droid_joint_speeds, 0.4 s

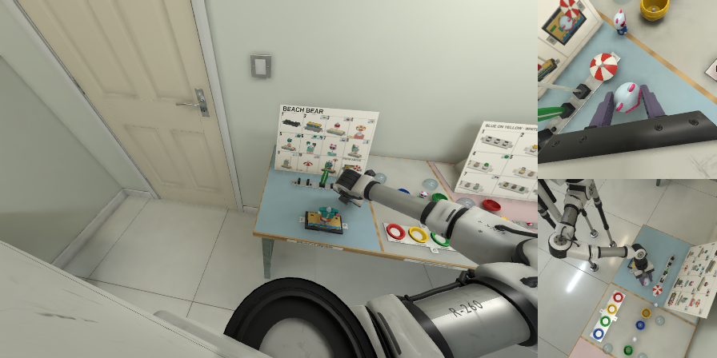R joints 65 101 -111 116 -125 63 93, 771 -144 837, 47 -25 -84, -48 -88 0, 46. Torso joints 633. Base. Head 19 47. Camera 246 26 1424, 65 22 -73, 32 -95 0

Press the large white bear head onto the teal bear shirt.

[-0.01, 0.29, 0.32, 0.37, 0.32, 0.33, 0.31, 0.68, -0.003, 0.000, 0.000, 0.000, 0.00, 0.00]
